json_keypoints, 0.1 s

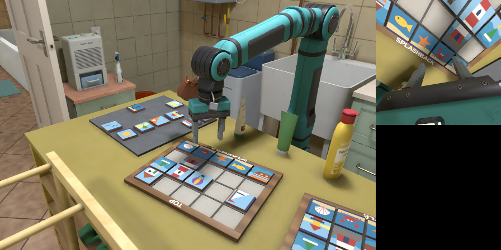R 624 -13 67, 0 0 -100, 89 -46 0, 66. Camera 1180 494 507, -60 -64 -47, -73 68 1
{"arm": {"points": [623.6, -13.4, 186.7, 585.7, 6.8, 66.7, 662.3, -32.9, 66.8]}}

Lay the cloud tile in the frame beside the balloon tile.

{"arm": {"points": [583.8, -99.3, 186.5, 552.5, -69.9, 66.4, 614.7, -129.7, 66.6]}}
